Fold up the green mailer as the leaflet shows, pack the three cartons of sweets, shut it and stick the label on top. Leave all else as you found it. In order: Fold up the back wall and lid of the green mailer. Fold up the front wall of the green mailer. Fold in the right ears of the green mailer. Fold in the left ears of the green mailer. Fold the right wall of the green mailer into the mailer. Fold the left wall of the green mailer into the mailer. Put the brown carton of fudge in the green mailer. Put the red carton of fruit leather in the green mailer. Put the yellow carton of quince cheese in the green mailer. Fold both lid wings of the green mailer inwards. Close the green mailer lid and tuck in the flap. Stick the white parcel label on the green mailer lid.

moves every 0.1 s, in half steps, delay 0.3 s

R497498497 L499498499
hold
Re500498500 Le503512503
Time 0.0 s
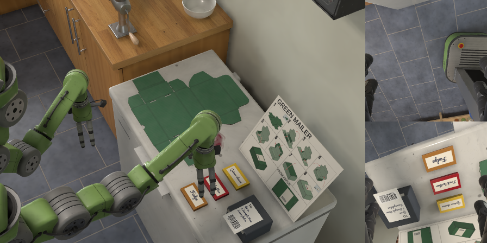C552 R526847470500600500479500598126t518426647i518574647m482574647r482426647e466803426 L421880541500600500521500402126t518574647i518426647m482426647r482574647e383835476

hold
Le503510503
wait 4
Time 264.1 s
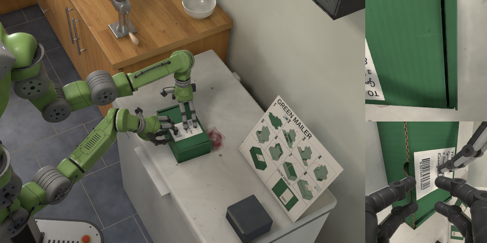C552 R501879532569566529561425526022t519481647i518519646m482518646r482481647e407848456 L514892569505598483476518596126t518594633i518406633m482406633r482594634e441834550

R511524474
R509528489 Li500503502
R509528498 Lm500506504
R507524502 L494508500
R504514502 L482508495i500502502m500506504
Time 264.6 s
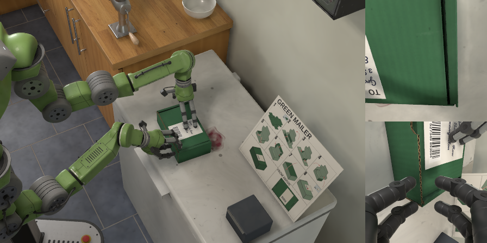C552 R504884522569566528561425525022t519481647i518519646m482518646r482481647e406851451 L515891569505599485476516596126t518594633i518407634m482407634r482594634e441834550

L466506490m500506504
L457506488
L454506488
Rm500497500 L457502488
L466498490
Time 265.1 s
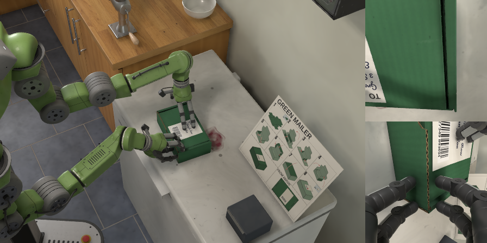C552 R506888522570566528561425525022t519481647i518519646m482521646r482481647e406852452 L511891568505599485475516596126t518594633i518406634m482406634r482594634e435836548

Rm500496500 L497490494m500505503
L533484500i500502501
Rm500495500 L562486505i500500499m500502501
L573496506i500498499m500496498
Rm500495500 L552510504i500498498m500495497
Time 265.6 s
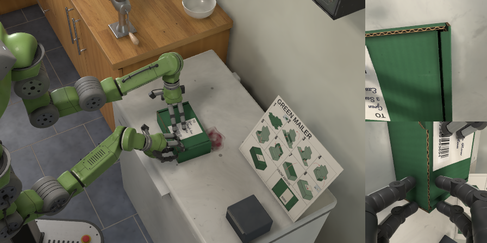C552 R506888522570566528561425525022t519481647i518519646m482521647r482481647e406852452 L505889566504599486475514596126t518594633i518408635m482410636r482594634e434835546

L521520499i500498499
Rm500494499 L486516491
L464510484
Rm500493498 L454508480
L453508481
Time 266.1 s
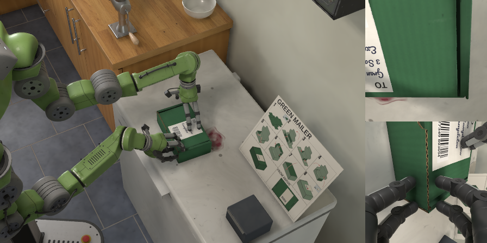C552 R506888522570566528561425525022t519481647i518519646m482521648r482481647e406852452 L518891567504599486476515596126t518594633i518405633m482405633r482594634e442832548

L453506481i500502501
Rm500492498 L457502483
L481490488
Rm500492497 L511480498i500502501m500502501
L549482503
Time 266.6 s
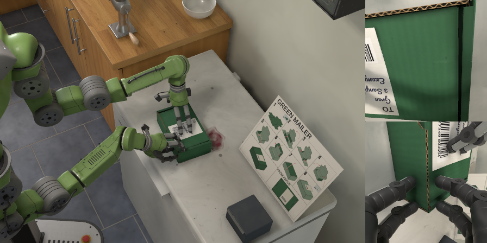C552 R506888522570566528561425525022t519481647i518519646m482521647r482481647e406852452 L508891563505599486475515596126t518594633i518404633m482404633r482594634e433836545

Rm500491497 L572494504i500499500
L561506504i500499500m500499500
Rm500491497 L534516501
L500516494
Rm500490497 L474510489
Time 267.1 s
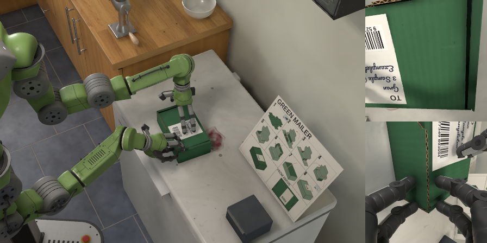C552 R507888522570566528561425525022t519481647i518519646m482520647r482481647e406852452 L517889563503599486475514596126t518594633i518406634m482407634r482594634e443831547

Rt499501500 L460510483m500502501
L455508481i500502501m500504502
L453506481i500503501
Rm500489497 L454504483m500504502
Re501498501 L467492487i500502501e478510491
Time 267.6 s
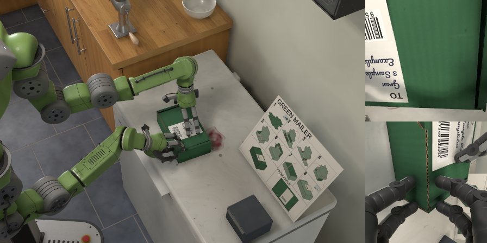C552 R506888522570566528561425525022t518481647i518519646m482520647r482481647e406852452 L514891561505599486475515596126t518594633i518404633m482403632r482594634e437835545

L483480502
Rm500488497 L507484534
Rt501501500 L527492562i500499500m500499500
L534498575
L531500572m500498499
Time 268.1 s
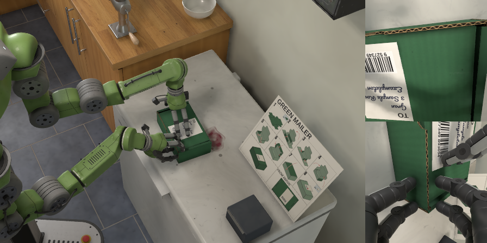C552 R506888522570566528561425525022t518481647i518519646m482520647r482481647e406851452 L507889560504599487475514596126t518594633i518407634m482408634r482594634e433835544

Rt500501499 L518512546
Rm500488496 L501522516
L479516495
L461510484i500501500
L453508481m500502501
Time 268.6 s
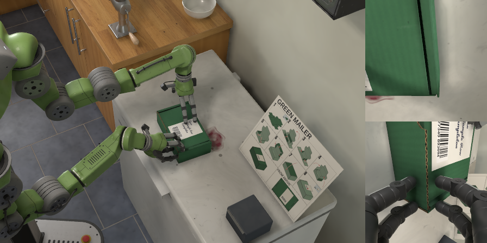C552 R507888522570566528561425525022t519481647i518519646m482520647r482481647e406851452 L514890576503599486475514596126t518594633i518406634m482406634r482594634e442832552

L453506481i500502501
L454504480m500503502
L457500483
Rm500487496r500501499 L471480492
L490456504
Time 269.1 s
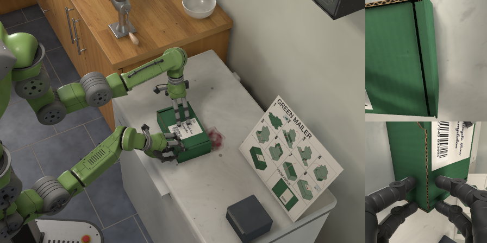C552 R507888522570566528561425525022t519481646i518519646m482520647r482481647e406851452 L505891572505599486475515596126t518594633i518406633m482405633r482594634e432837548

L502444514
Rr500501500 L506450521m500499500
Rt500501500 L504470516i500499500m500499499
hold
hold
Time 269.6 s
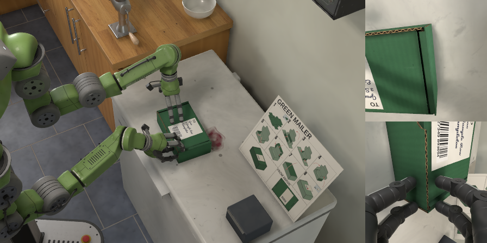C552 R507888522570566528561425525022t519481646i518519646m482520647r482481646e406851452 L501884572504599487475514596126t518594633i518406634m482407634r482594634e430833548

L497498497
L497500494
Rm500487495 L502510473
L508522449
Rt499500500 L510530434
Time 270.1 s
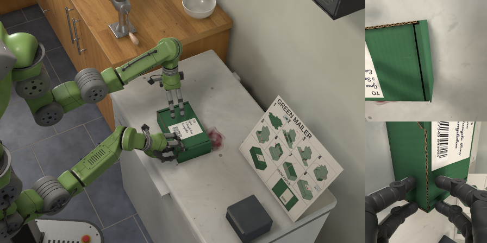C552 R507888522570566528561425525022t519481646i518519646m482519647r482481646e406851452 L502880574504599487475514596126t518594633i518405634m482406634r482594634e431830549

L510532431
L506532448
L502530473
L499526493
L497520503
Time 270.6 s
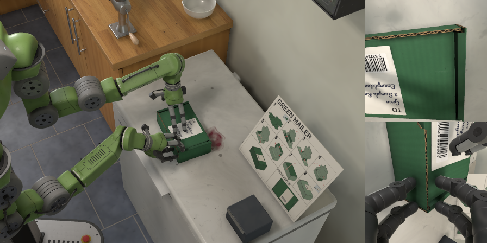C552 R507888522570566528561425525022t518481646i518519646m482519646r482481646e406851452 L504888560503599487475513596126t518594633i518405634m482406634r482594634e430835542

Rt501501501r500502501 L492512512i500501500
Rm500487496 L488508519
Rr500501500 L485506525i500504502
L486506526m500503502
Rt500500499 L486506526i500504502
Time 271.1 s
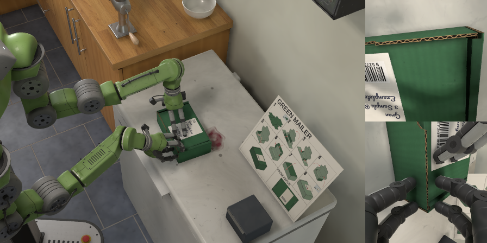C552 R506887522570566529561425525022t518481647i518519646m482519646r482481647e406851452 L504892561505599485475515596126t518594633i518403632m482404632r482594634e429837543

L486506526i500504502m500504502
Rm500488496 L486506526i500504502
L486504526i500504502m500505503
L488498522i500504502
Rm500488497e500498500 L491488517i500504502m500505503e503502506
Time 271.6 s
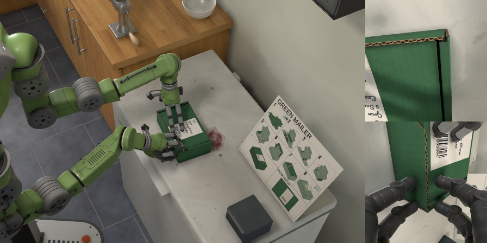C552 R506887522570566529561425525022t519481647i518519646m482518646r482481647e406851452 L501892567505599485475516596126t518594633i518405633m482404632r482594634e428837546

L497470514
Rm500489497 L504454513i500501500
Rr500501499 L509448516i500498499m500499499
L511454517i500497499m500497499
L508472512
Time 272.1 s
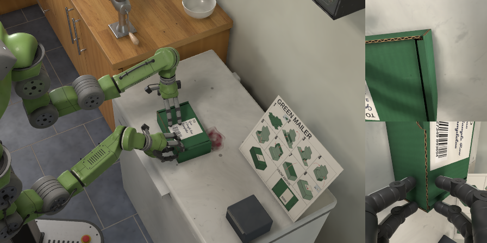C552 R506887522570566528561425525022t519481647i518519646m482518646r482481647e406851452 L500886572504599486475514596126t518594633i518409635m482409635r482594634e429835547

Rm500490497 L501490504m500498499
hold
hold
hold
Rm500491497
hold
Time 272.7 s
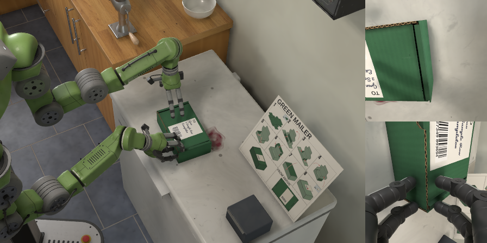C552 R506887522570566528560424525022t519481647i518519646m482518646r482481646e406851452 L502880575504599487475514596126t518594633i518406634m482405634r482594634e431831549

Rr500500501 L501500499
Rm500491498
L499500499
Rm500492498
hold
L512504489
L535514476
L557524464
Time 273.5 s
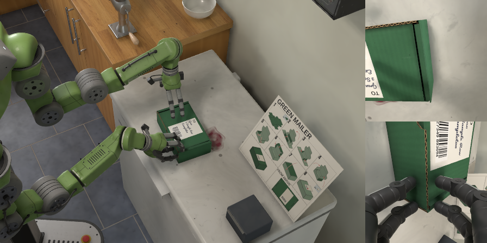C552 R506887522570566528561425525022t519481647i518519646m482518646r482481647e406851452 L502880575504599487475514596126t518594633i518406634m482405634r482594634e432831549

Rm500492498 L567530457
L561530460
Rr500500499 L547528468
Rm500493498 L528528480
L510528493
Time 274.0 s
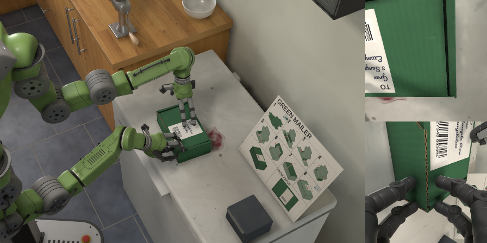C552 R506887522570566528561425525022t519481647i518519646m482518646r482481647e406851452 L516887566503599487475514596126t518594633i518406634m482405634r482594634e442831548

L497520506
L489514515
L486512524m500504502
L485508528i500504502m500506503
L485508528i500505503
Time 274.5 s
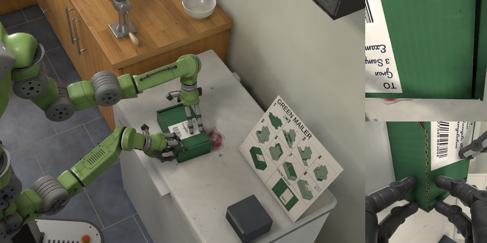C552 R506887522570566528561424525022t519481647i518519646m482519647r482481646e406851452 L519891565505599485476516596126t518594633i518403632m482402631r482594634e444833548

Rm500493498 L485508528i500505503m500507504
L483510529i500505503
L483510529m500507504
L485506528i500506503m500508504
L486498524
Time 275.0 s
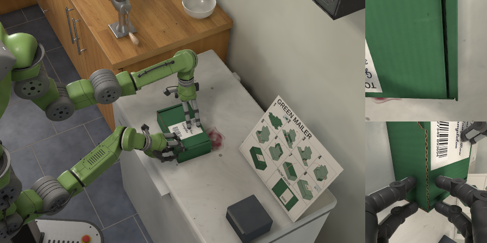C552 R506887522570566529561424525022t519481647i518519646m482519646r482481646e406851452 L517891572505599485476516596126t518594633i518404632m482403632r482594634e443833551

L488488517i500506503m500508504
L490474509
Rm500494499 L494470503i500501501
L497482500i500497499m500498499
Li500496498m500495498
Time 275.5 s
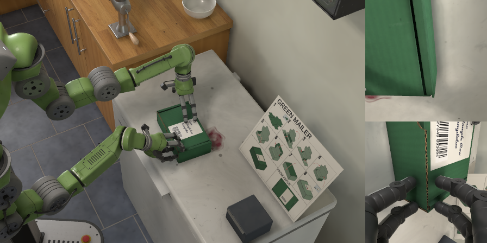C552 R506887522570566528561425525022t519481647i518519646m482518646r482481646e406851452 L514889577504599486475515596126t518594633i518410635m482410636r482594634e442831553

hold
hold
R487496495t500494500i500506500m500500499r500494500 L490478507
R479482489t500489500i500512500m500508500r500488501 L480456516
R480462475t500484500i500516500m500516499r500484500 L471444524
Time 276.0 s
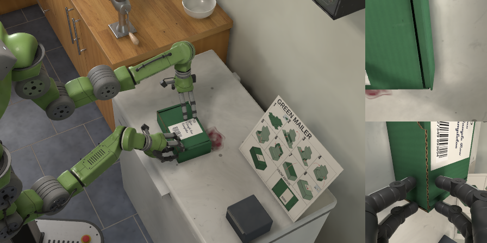C552 R506887522570566528561425525022t519481647i518519646m482519646r482481646e406851452 L514887577504599487475514596126t518594633i518406634m482406634r482594634e442830553

R483446461t500483500i500518500m500522500r500482500 L463442528
R488438451t500487500i500514500m500518500r500486500 L456442535
R491434446 L452444542
R494434443 L452446545
R498436445 L453448543e482476519
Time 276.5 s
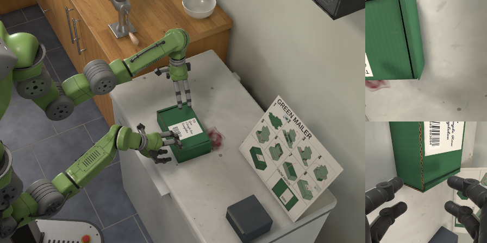C552 R502877515569566529561425525063t519460647i518539647m482538646r482461647e402849446 L506873585504599487475514596126t518594633i518406634m482406634r482594634e437824555

R498446453 L459456535e489486518
R496458463e497490494 L469468526e494488514
R497478479 L482482513
hold
hold
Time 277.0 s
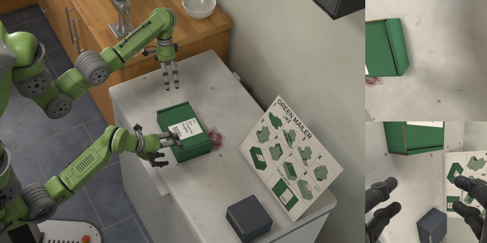C552 R501862502569566529561425525069t519457647i518543647m482543646r482457647e399845441 L495861595504599487475514596126t518594633i518406634m482406634r482594634e432818560

R499498499
hold
hold
R494496497 L494496497
R494496497
hold
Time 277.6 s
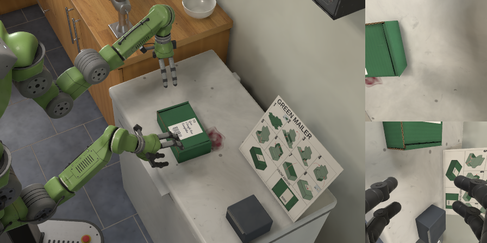C552 R502861501569567528561425525069t519457647i518543647m482543646r482457647e399845441 L495860596504599487475514596126t518594633i518406634m482406634r482594634e432818560

hold
hold
hold
R497498497
hold
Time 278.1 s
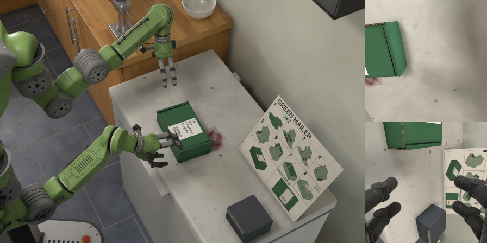C552 R501861501569567528561425525069t519457647i518543647m482543646r482457647e398845441 L494860596504599487475514596126t518594633i518406634m482406634r482594634e432818560

hold
hold
hold
hold
hold
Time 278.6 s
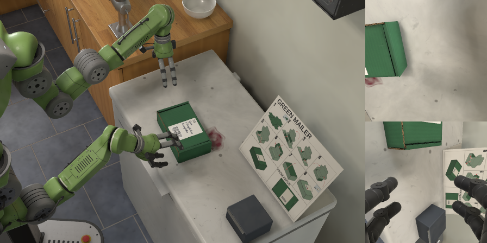C552 R501861501569566528561425525069t519457647i518543647m482543646r482457647e398845441 L494860596504599487475514596126t518594633i518406634m482406634r482594634e432818560

done
